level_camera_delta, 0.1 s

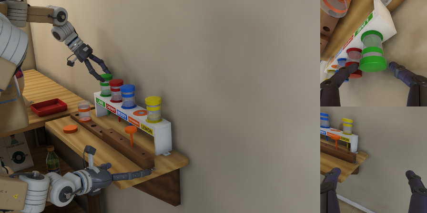R -121 628 1146, 63 21 75, 78 -16 -61, 126, tips 0 -74 146, 0 74 147. L -244 556 1786, 63 77 -11, 19 -2 98, 61, tips 0 39 146, 0 -39 147. Base. Camera 741, -2 36 93, 100 4 0

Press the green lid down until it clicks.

R500500500 L500498500500500500501t500501500i500500500 B500500500
